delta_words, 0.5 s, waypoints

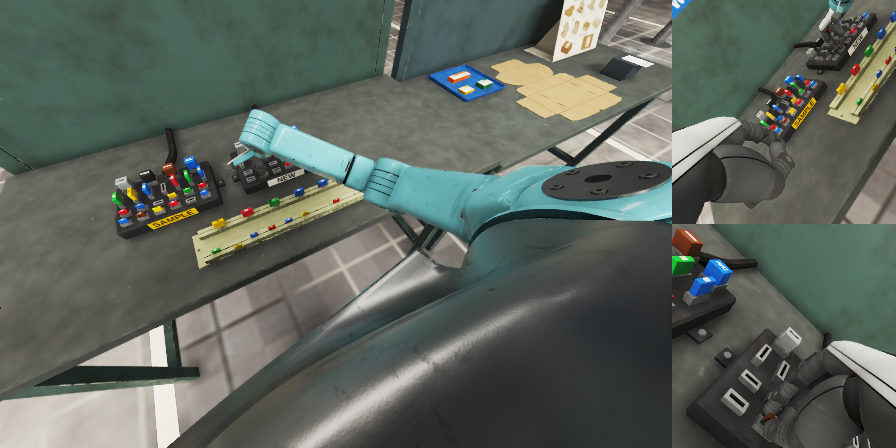R -219 466 491, -4 100 7, -47 -8 88, 1, tips 15 38 123, 24 53 125, 6 54 125. L -428 290 -6, 0 100 0, 21 0 -98, 0, tips 33 -78 95, 29 -110 121, 6 -40 64. Base. Camera 528, 0 84 54, 100 0 0

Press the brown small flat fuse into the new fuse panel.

R right 2 down 10 tipnear 1 close 1t505530486i496485493m499486493 L right 0t500500500i500501500m500500500 B501500500
